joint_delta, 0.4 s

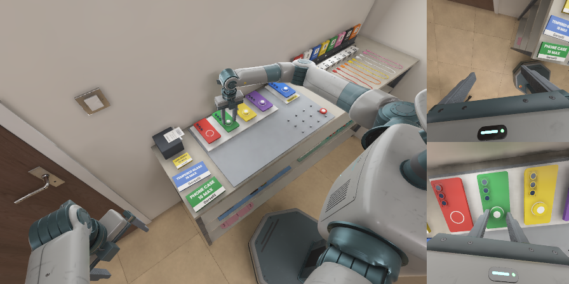R joints 74 35 -73 92 -103 98 -91, 653 -209 64, 0 0 -100, -57 -82 0, 48. L joints -29 126 22 101 119 -74 23, 542 482 252, 0 0 -100, 0 -100 0, 128. Torso joints 722. Base. Camera 270 375 866, 38 -43 -82, -81 -59 -6

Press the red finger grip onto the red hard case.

R491613516635533510473500 L501500500501500500501500 B500500500
